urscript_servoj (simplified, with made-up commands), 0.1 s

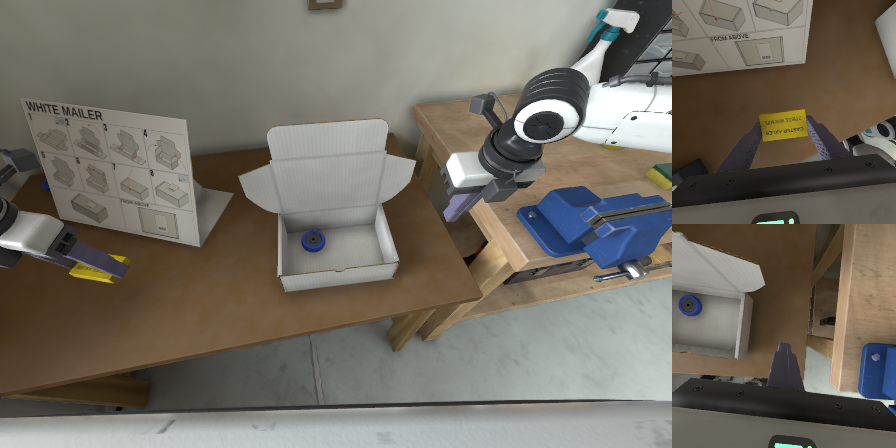R joints 99 55 -105 113 82 -74 54, 473 -241 162, 21 2 -98, 10 -100 0, 0. L joints 100 90 -108 116 83 -75 17, 384 432 139, 15 -2 -99, -18 -98 -1, 80. Torso joints 390. Base. Head -1 53. Camera 144 -2 571, 60 -1 -80, -2 -100 0
right: servoj([1.7262, 0.9580, -1.8261, 1.9692, 1.4330, -1.2938, 0.9347])
right: rq_move(255)
left: servoj([1.7488, 1.5741, -1.8834, 2.0310, 1.4570, -1.3050, 0.2888])
left: rq_move(96)
set_torso([0.390])
set_base([0.000, 0.000, 0.0000])
set_head([-0.0223, 0.9237])

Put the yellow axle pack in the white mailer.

left: servoj([1.7500, 1.4668, -1.8402, 2.0952, 1.4668, -1.3455, 0.4923])
left: rq_move(105)
set_base([0.000, 0.000, -0.0002])
